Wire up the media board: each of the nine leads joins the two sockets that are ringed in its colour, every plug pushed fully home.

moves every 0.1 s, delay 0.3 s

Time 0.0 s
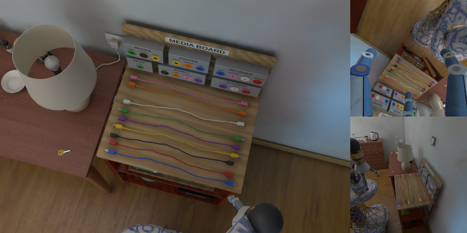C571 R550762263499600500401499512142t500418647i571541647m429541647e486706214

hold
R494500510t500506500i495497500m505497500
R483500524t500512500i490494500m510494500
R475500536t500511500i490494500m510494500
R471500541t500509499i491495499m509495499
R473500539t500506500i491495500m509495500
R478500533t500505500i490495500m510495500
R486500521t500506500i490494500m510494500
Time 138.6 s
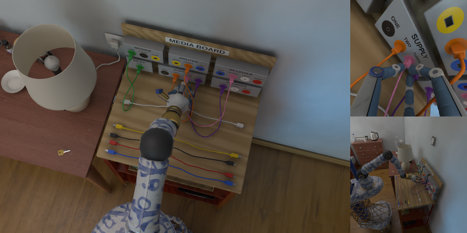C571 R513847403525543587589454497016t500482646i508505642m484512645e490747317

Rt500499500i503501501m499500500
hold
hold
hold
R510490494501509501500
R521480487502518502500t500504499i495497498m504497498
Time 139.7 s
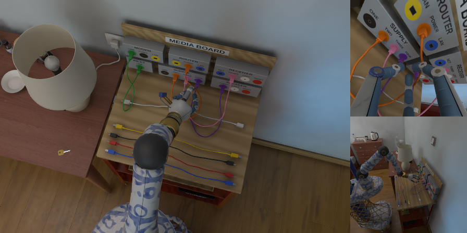C571 R521835392544540580586456475020t500482646i515508646m484509646e487736310

R529473477498528503500
R532478480497527504500
R537484484497527505500
R541492489497527506500
R544499493497527506500
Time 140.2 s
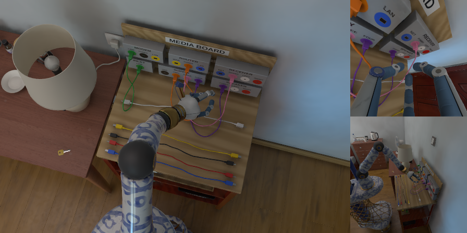C571 R537820380574544550567459438023t500481647i517510646m484510646e480728302

R544504496497526507500
R543508496497525508500
R538515495497522508500
R533521494498519508500
R522529496499513505500
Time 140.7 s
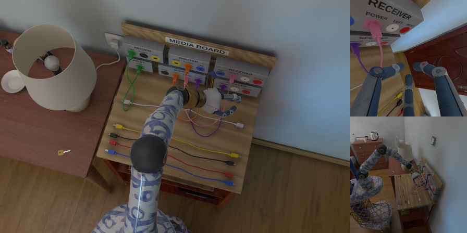C571 R559818375583555509535461415023t500481647i517510646m483510646e486733307

R512535497500507503500
R504540499
R501541500
R500541500
R499537500
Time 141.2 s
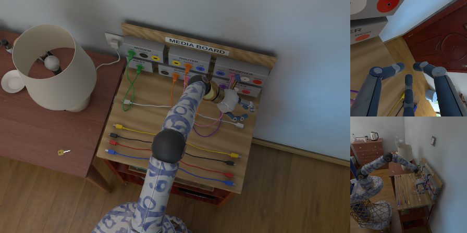C571 R572833372576563487516461409023t500481647i517510646m483510646e499749316

R500530500
R500522500
R500512500
hold
hold
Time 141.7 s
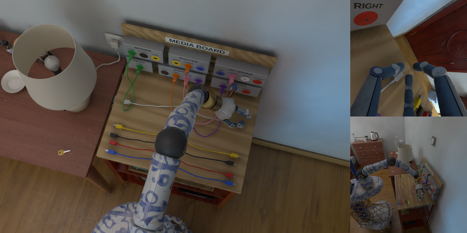C571 R572852373576563487517461409023t500481647i517510646m483510646e500761321

hold
hold
R494504495500502500500
R489507490500503499500
R491509491
R496510495500501500500
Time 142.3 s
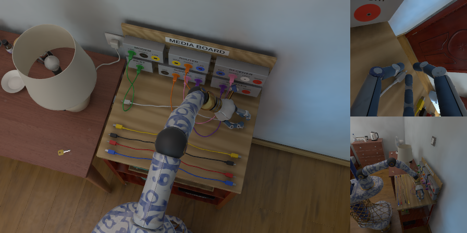C571 R572854372576563487517461409023t500481647i517510646m483510646e500763322

R500510498
R500509499
R500507499
R500505500
R501503500
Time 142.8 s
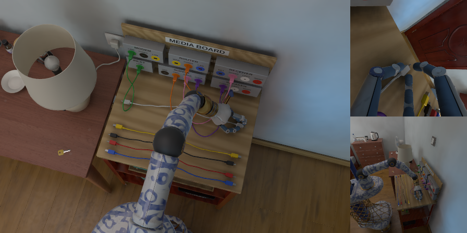C571 R569859369576563485514461409023t500481647i517510646m483510646e499765323

hold
Rt500499500
hold
Rt500503500i498499500m501499500
Rt500504500i496498500m503498500
R500501500t500504500
Rt500501500i499499500m501499500
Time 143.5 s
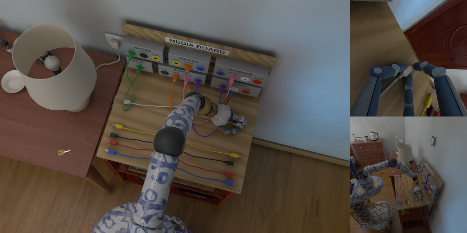C571 R569861369576563485514461409023t500481646i517510646m483510646e499766323

Rt500505498i494496497m506496497
Rt500509496i489494494m511493494
Rt500506497i493496496m507495496
R500500500t500505498m506495497
Rt500506498i499499500m506494497
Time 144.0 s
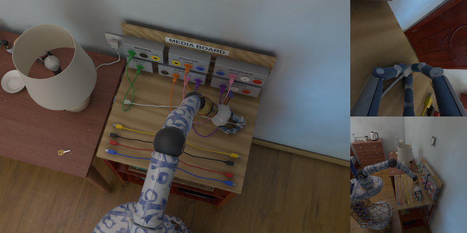C571 R569861369576563485514461409016t500485646i513508646m486509646e499767323

Rt500507497i497498499m508493496
R500500500t500508496i496498498m509492494
Rt500508496i496498498m510491494
Ri497498499m509492495
R500498500
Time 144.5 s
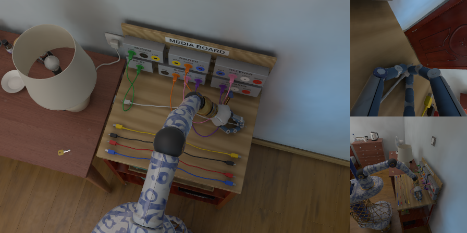C571 R569861369576563485514461409007t500487646i506504642m488510646e499767323

R500490500i497498498
R501479500t500508496i496498497m510491494
R506471498
R513469496500499499500
R527478493501497498500
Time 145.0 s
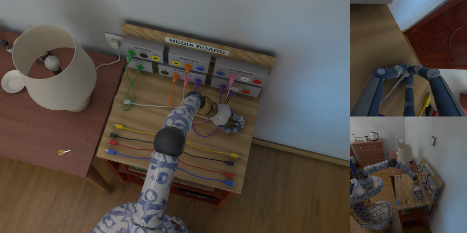C571 R569859369576563485514461409007t500487646i505503642m488510646e499766323

R538489490502495498500
R535493490501490497500e506489493
R523491492501485497500
R502485497502480497500t500510496i496497498m512490493
R487480500501476498500t500509496i497498499m510491494
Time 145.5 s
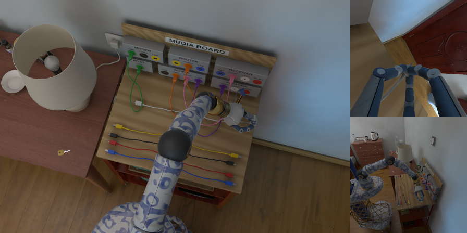C571 R582848366579561490518462409006t500487646i505503642m488510646e503757318

R478477503501473498500
R477476502501473498500i497498498
R477477501500473499500
R477477503500472499500t500510495i495497497m512490493
R477476504501472498500t500511494i494496496m513489491
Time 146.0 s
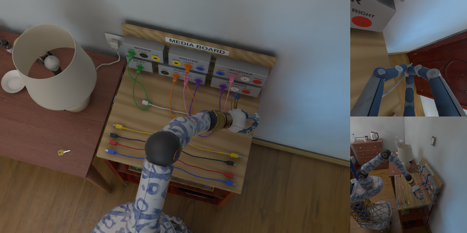C571 R580840366579557521548463421006t500487646i504503642m489510646e495743313

R478477504501472498500t500512494i492495495m515488490
R479486503502472497500
R481496503503472497500i493496495
R483511503504472498500
R486523504504472498500
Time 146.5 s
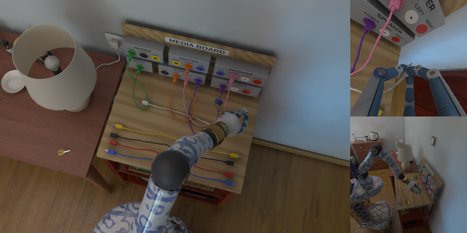C571 R566827368559555559581461456005t500488646i504502642m489510646e500726296

R492529511502474500500
R497529519499478501500
R502527526499485500500
R506525531500492500500
R509522532500497500500
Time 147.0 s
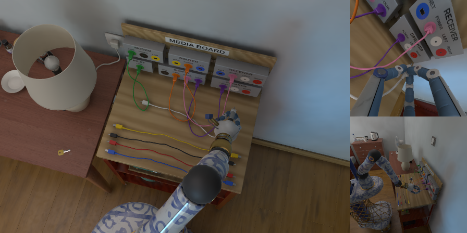C571 R557837371526552581591460497005t500488646i504503642m489510646e520731288

R509517530
R508511525
R506507520
R504503512
Rt500509496i497498499m510491494
